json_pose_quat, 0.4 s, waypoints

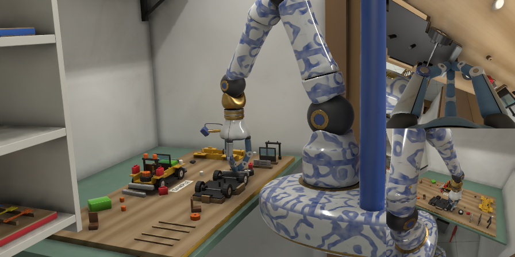R 368 -114 58, 0 1 -100, -2 -100 -1, 1, tips 0 -8 146, 7 5 146, -7 4 146. Base. Camera -203 1212 471, 46 -86 -20, -89 -46 -6
{"arm": {"position": [0.368, -0.114, 0.058], "rotation": [0.004, -1.000, 0.012, -0.002], "gripper": 0.001, "thumb": [0.000, -0.008, 0.146], "index": [0.007, 0.005, 0.146], "middle": [-0.007, 0.004, 0.146]}, "base": [0.000, 0.000, 0.000]}

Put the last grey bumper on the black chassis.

{"arm": {"position": [0.368, -0.115, 0.073], "rotation": [0.004, -1.000, 0.012, -0.003], "index": [0.007, 0.005, 0.147], "middle": [-0.007, 0.005, 0.146]}}
